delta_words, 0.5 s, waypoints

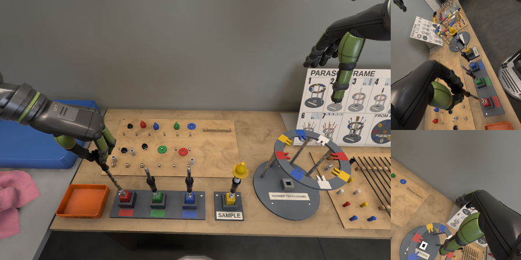R 252 210 323, 0 100 0, 0 0 100, 96, tips 15 -12 123, 21 106 124, 4 106 125, -13 107 122, -28 104 102. L -212 344 227, 1 100 0, -99 0 -16, 8, tips 15 -33 125, 25 -56 126, 6 -55 125, -10 -43 56, -22 -42 51. Base. Head 0 49. Camera 622, 0 75 66, 100 0 0

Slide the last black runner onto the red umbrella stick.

R right 0 L left 3 down 60 away 4 tipnear 3 close 8t501491497i498506498m500503498r500500500l500500500 B500500500
